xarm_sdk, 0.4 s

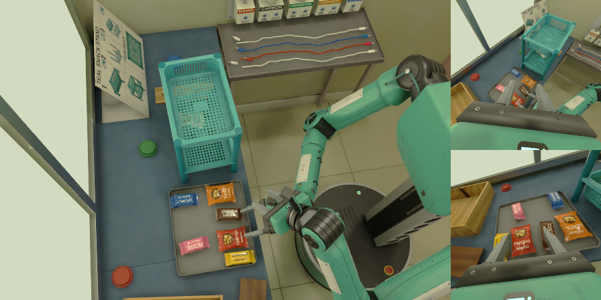R 649 -6 113, 83 -6 -56, -10 -99 -3, 74. L 633 25 444, 39 -64 -66, -89 -46 -9, 45. Base. Camera 832 318 1433, -12 -42 -90, -98 22 3
right.set_servo_cartesian([648.6, -5.5, 112.9, -176.7, -56.2, -8.3])
right.set_gripper_position(576)
left.set_servo_cartesian([633.4, 25.5, 443.6, -172.6, -48.2, -68.3])
left.set_gripper_position(347)
base.move(0.0, 0.0, 0.0)

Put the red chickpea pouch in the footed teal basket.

right.set_servo_cartesian([659.0, 20.2, 109.5, -179.7, -55.3, -4.4])
left.set_servo_cartesian([633.1, 25.7, 443.8, -172.6, -48.2, -68.3])
base.move(0.2, 0.0, 0.0)
